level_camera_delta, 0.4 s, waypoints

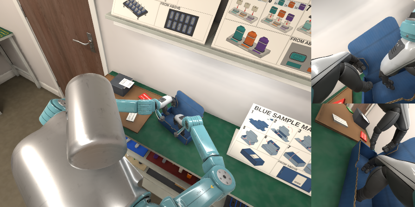R 162 894 603, 7 100 4, -32 -2 95, 69, tips 14 3 124, 21 86 125, 4 88 125. L 112 813 677, 37 91 18, -54 37 -76, 42, tips 15 -18 124, 20 -74 125, 5 -76 125. Base. Camera 1741, 3 75 66, 100 -3 0

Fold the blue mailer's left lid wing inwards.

R503513498501500501498t501503501i500501500m500500500 L525505510508489500490t500493500i501505499m500504500 B500500500
